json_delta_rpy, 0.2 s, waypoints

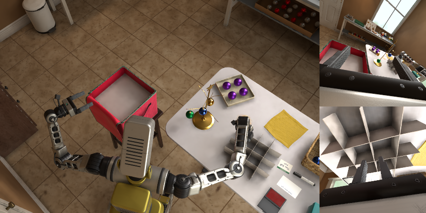R 476 -541 873, -13 -32 -94, 93 -36 0, 30. L 373 393 1180, 75 -66 -7, -61 -73 31, 110. Base. Camera -325 -255 2569, 47 15 -87, 26 -97 -3

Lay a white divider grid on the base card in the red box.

{"right": {"position": {"x": 1.0, "y": 0.9, "z": -0.1}, "rotation": {"roll": -0.1, "pitch": -0.2, "yaw": 0.1}}, "left": {"position": {"x": 0.3, "y": 0.0, "z": -0.1}}, "base": {"forward": -0.2, "left": 0.0, "turn_left": 0.0}}
